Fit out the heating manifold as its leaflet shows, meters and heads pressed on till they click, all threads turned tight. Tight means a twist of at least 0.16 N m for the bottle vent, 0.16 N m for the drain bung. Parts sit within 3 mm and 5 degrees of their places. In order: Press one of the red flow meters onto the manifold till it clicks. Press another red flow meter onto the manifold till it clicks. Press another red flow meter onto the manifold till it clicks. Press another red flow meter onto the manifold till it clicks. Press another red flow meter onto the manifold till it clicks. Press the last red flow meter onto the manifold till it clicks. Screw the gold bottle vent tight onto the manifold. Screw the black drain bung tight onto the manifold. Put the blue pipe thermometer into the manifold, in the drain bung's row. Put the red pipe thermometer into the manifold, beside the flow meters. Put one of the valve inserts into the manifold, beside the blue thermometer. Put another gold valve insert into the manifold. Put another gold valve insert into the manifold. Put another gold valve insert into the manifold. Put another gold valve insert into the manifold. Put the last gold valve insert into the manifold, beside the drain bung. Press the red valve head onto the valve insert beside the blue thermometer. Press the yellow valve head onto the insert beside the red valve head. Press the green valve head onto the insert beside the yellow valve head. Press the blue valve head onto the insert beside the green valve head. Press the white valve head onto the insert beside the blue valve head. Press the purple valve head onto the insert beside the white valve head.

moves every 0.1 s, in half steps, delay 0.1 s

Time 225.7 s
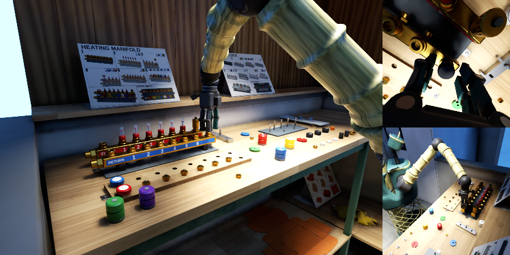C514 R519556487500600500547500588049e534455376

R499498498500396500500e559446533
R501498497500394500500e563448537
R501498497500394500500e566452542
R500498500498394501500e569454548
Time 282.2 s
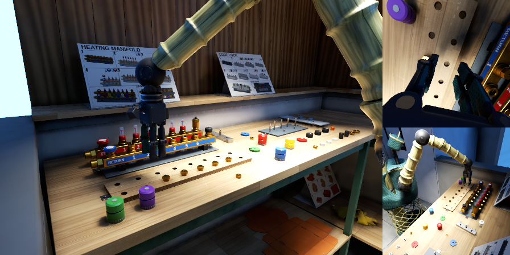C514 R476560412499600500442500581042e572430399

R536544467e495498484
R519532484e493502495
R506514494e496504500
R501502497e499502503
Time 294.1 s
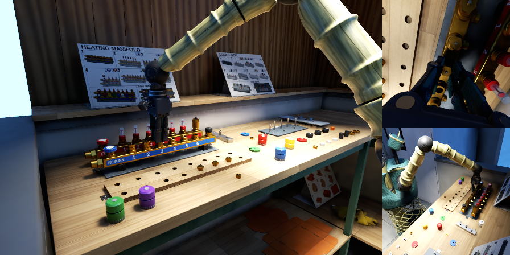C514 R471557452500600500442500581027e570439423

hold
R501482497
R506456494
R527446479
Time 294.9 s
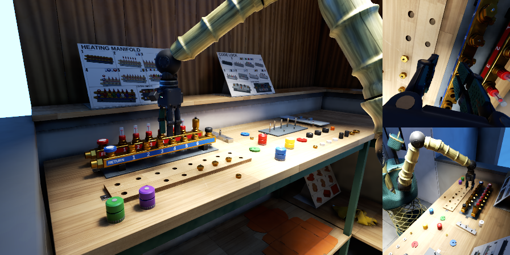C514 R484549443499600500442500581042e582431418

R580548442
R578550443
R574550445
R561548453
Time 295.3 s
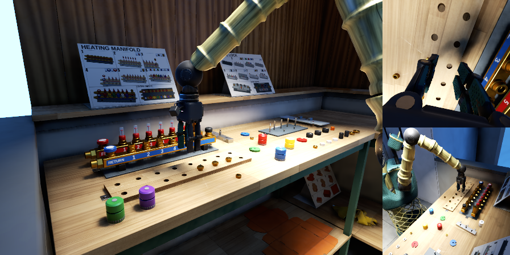C514 R501560431500600500442500581042e590425412

R540544470
R520532483
R508516493
hold
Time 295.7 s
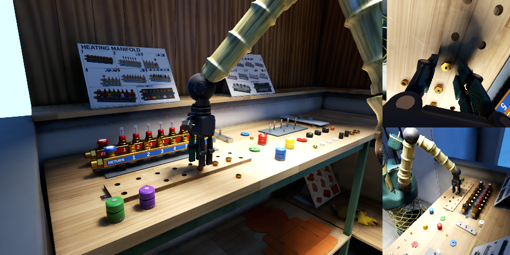C514 R509568425500600500442500581042e591424409

hold
R500498500
hold
hold
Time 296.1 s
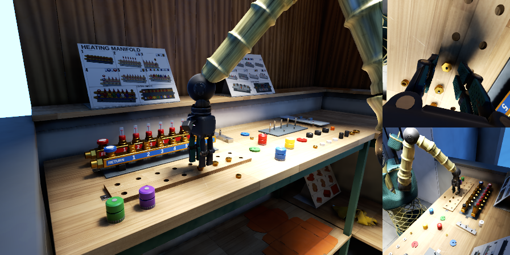C514 R509568425500600500442500581042e591424409

R500498500
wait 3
R498508501
R498516501
R497518499
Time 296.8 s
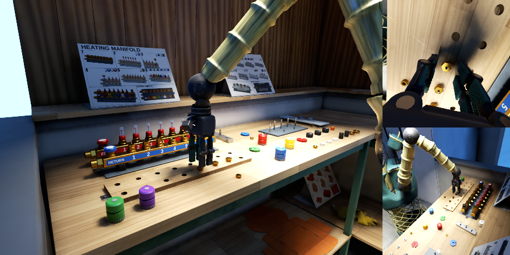C514 R509569425500600500442500581042e590425410

R499516498500500500494
R502510499
R502506499
hold
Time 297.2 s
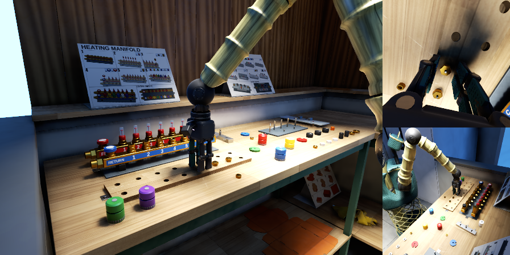C514 R508572425500600500442500581036e588426410

hold
R500500500500500500464
R500500500
hold
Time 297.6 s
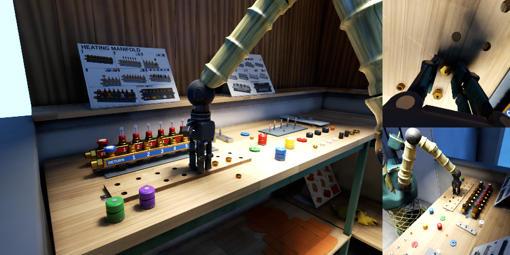C514 R508573425500600500442500581024e588426410

hold
R499496498
R499480498
R498462504
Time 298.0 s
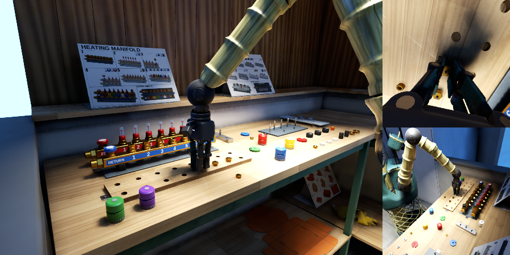C514 R508572425500600500442500581017e588426410

R481454527
R460454554
R446456571
R445458576
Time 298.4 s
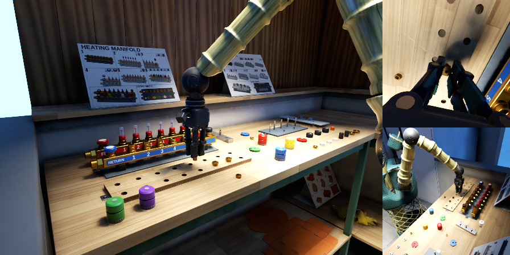C514 R502562433500600500442500581017e591425413

R445458576
R444460574
R444466574
R448474570
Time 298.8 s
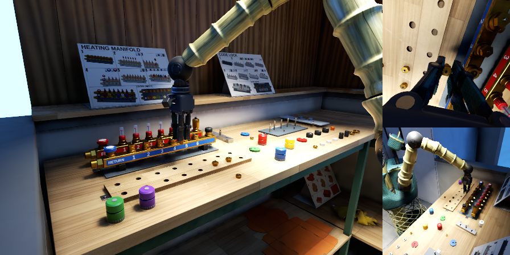C514 R490553450500600499442501581017e587430421

R461488555
R473502537
R487504517
hold
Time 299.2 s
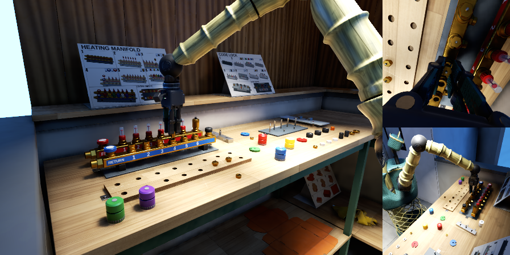C514 R482552460500600499442501581017e582435427

hold
hold
hold
hold
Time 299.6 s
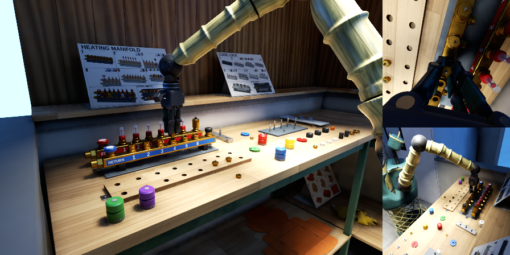C514 R482552460500600500442500581017e581435427

R500502500
R500506500
R499510498
R499512498
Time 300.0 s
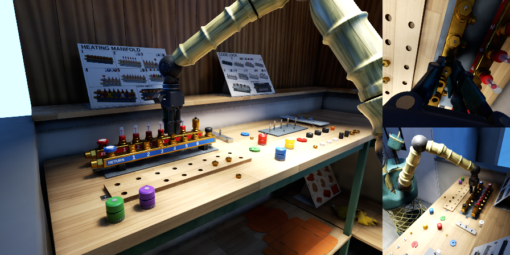C514 R482553461500600500442500581017e581436427

R500514500
R502516499
R502516499
R499512498
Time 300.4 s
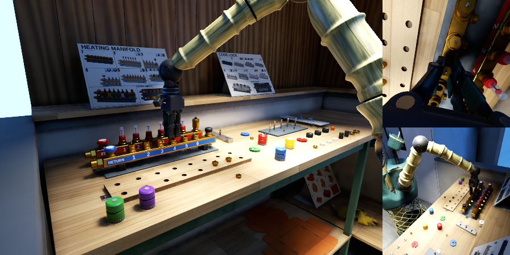C514 R482556461500600500442500581017e580437428

hold
hold
R502500499
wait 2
R500500500500500500525
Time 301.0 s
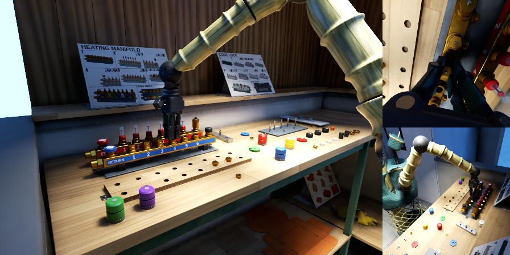C514 R482557461500600500442500581017e579437428

hold
hold
hold
R501494497
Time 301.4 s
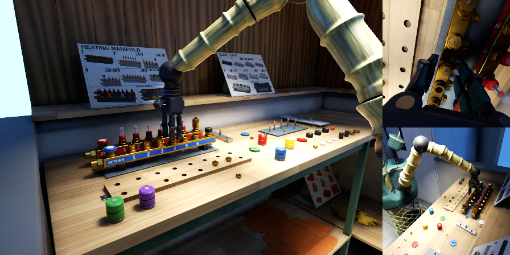C514 R482557461500600500442500581042e579437428

R506470494
R515448489
R543450470
R571472452
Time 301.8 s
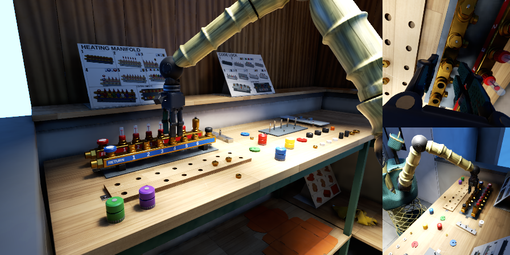C514 R483552460500600500442500581042e582435426

R584502442
R588528440
R585544443
R583550444
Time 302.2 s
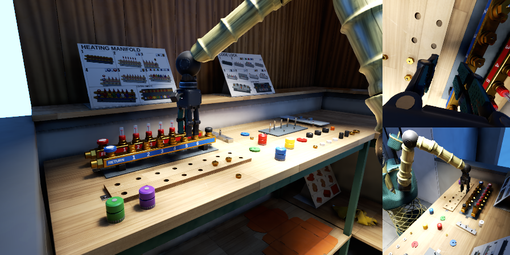C514 R500551449499600500442499581042e596427420

R580550447e523482464
R575550450e506482450
R552546463e493488465
R531540477
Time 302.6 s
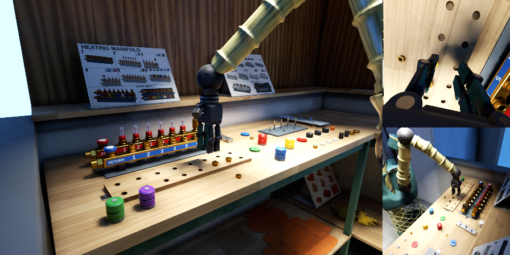C514 R518563438499600500442500581042e601422412

R516524491
R506508499
hold
R499498498
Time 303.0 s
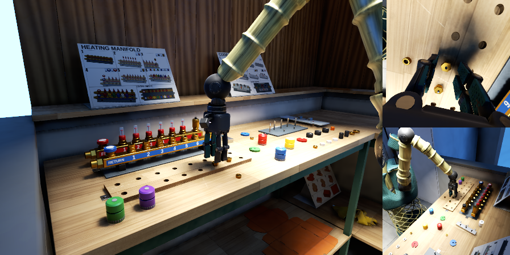C514 R522568435500600500442500581042e600422410

hold
hold
R499506498
R497514499
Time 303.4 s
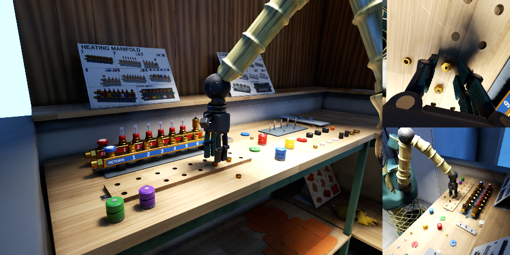C514 R522568435500600500442500581042e600422410

R497518499
R499516498500500500494
R502512499
R502508499
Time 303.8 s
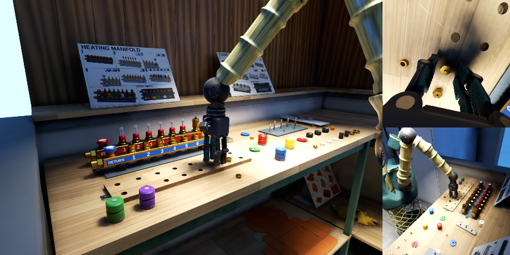C514 R521572435500600500442500581041e597423411

hold
hold
R499498498500500500464
hold
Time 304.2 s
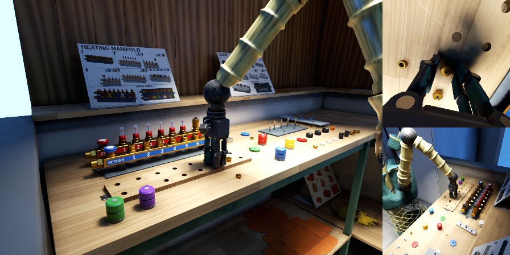C514 R522573435500600500442500581036e596424412

hold
hold
R500496500
R500480500
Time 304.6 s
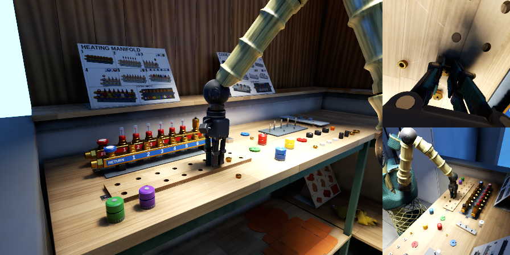C514 R521572435500600500442500581017e596424412

R498462504
R478454526
R456454551
R443458568
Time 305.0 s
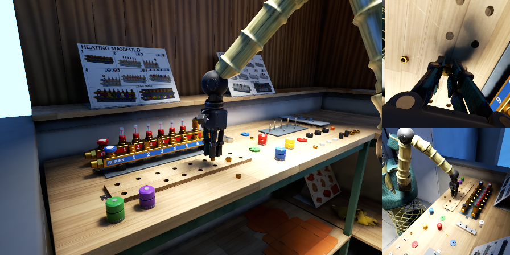C514 R518564438500600500442500581017e600423412

R440458572
R440456572
R440460572
R440468572
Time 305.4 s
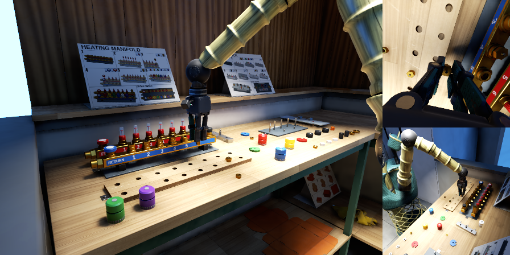C514 R505555454500600499442501581017e596426419

R444476567
R457488553
R470500536
R485502518
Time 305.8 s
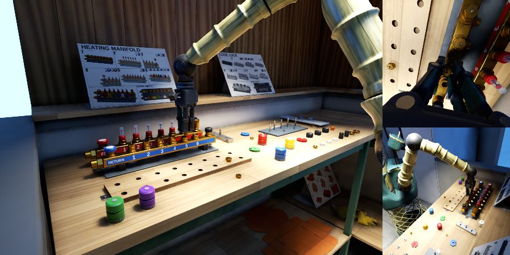C514 R494551467501600499442501581017e589432426

hold
hold
hold
hold
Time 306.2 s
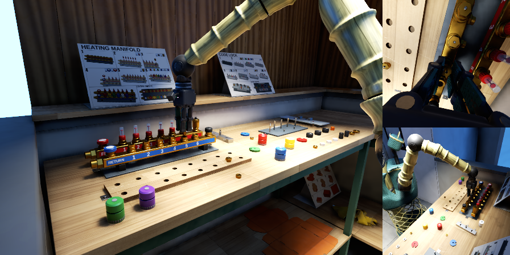C514 R493552469500600500442500581017e588433427

hold
R502502499
R502506499
R499510498
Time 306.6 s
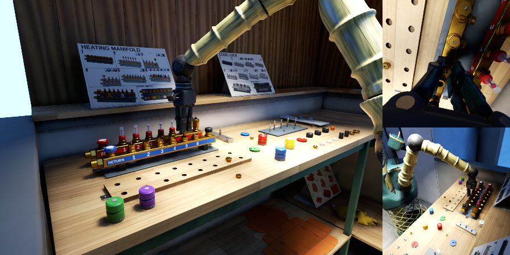C514 R493552469500600500442500581017e588433427

R499512498
R500514500
R502518499
R502518499
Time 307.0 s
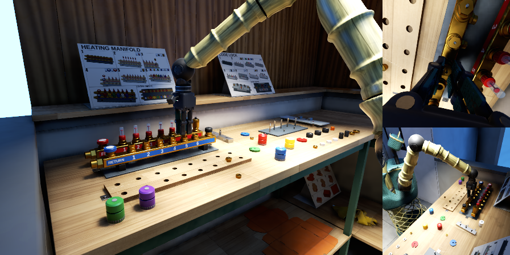C514 R493555469500600500442500581017e587434428

R502514499
hold
R502500499
hold
hold
